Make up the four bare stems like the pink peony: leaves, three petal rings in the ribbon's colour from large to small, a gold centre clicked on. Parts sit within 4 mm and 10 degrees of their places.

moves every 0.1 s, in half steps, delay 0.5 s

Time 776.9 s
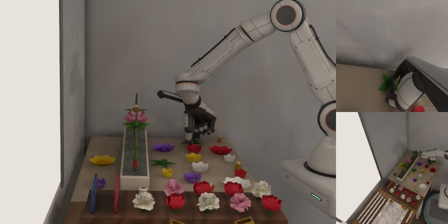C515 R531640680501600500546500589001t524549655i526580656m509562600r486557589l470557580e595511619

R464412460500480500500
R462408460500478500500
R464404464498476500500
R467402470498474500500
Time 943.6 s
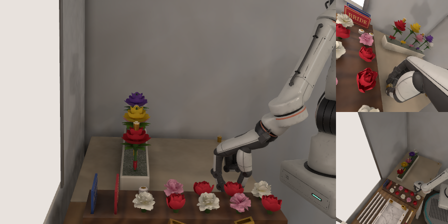C515 R550633554500600501417500555009t521550677i534579678m509582678r486558587l470557579e632498595

R428428534502518500500
R428428534502518500500
R432424533502518502500
R434420533502520502500
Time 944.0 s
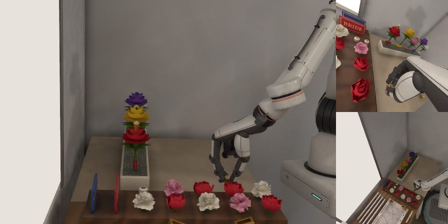C515 R545619556501600500419500559009t521550677i534579678m509582678r486558587l470557579e637497600

R436420535502520502500
R432426537502520502500
R426434542500520502500
R420444546500520502500
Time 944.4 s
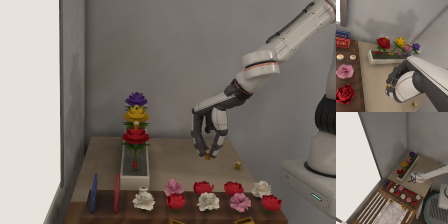C515 R531605562502600500427501568009t521550677i534579678m509582678r486558587l470557579e635498599

R416456550502518502500
R412468552502518502500
R411476554502518502500
R416484550502514502500
